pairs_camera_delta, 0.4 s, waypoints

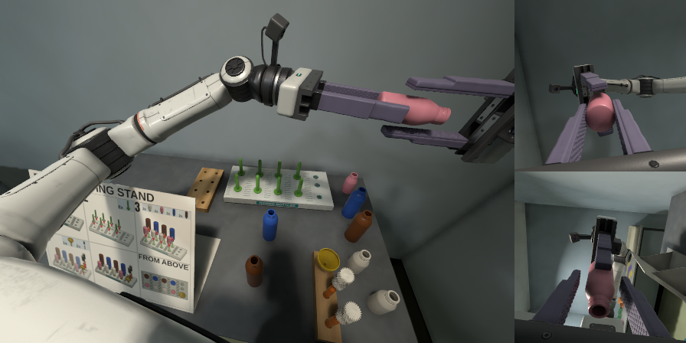R 222 -93 276, -99 -12 5, -6 75 66, 62. L 207 -98 281, 93 29 -25, -37 59 -72, 39. Base. Head 20 44. Camera 560, 0 -72 -70

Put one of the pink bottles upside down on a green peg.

R: position x=+44 y=+9 z=+2 rotation rx=-0.5 ry=+1.7 rz=-1.8 | L: position x=-35 y=-9 z=+12 rotation rx=+1.9 ry=-2.5 rz=+2.4 grip=-10 | base forward=+0 left=+0 turn_left=+0.0 | head pan=-0.1 tilt=+0.0
